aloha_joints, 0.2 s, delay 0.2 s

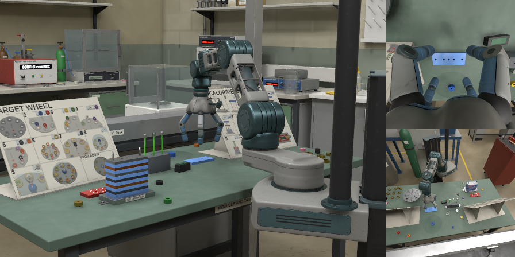R joints 37 13 36 74 0 71 -65, 486 -455 960, -1 1 -100, 97 26 -1, 100, tips 0 -59 158, 59 0 158, 0 59 158, -59 0 158. Torso joints 581. Base. Camera -112 1550 1342, 30 -94 -16, -95 -30 1
[0.647, 0.233, 0.624, 1.293, -0.001, 1.240, -1.142, 0.62, 0.000, -0.059, 0.158, 0.059, 0.000, 0.158, 0.000, 0.059, 0.158, -0.059, 0.000, 0.158, 0.581, 0.000, 0.000, 0.000]

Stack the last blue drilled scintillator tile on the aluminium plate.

[0.664, 0.217, 0.726, 1.208, 0.002, 1.209, -1.144, 0.62, 0.000, -0.059, 0.158, 0.059, 0.000, 0.158, 0.000, 0.060, 0.158, -0.059, 0.000, 0.158, 0.581, 0.000, 0.000, 0.000]
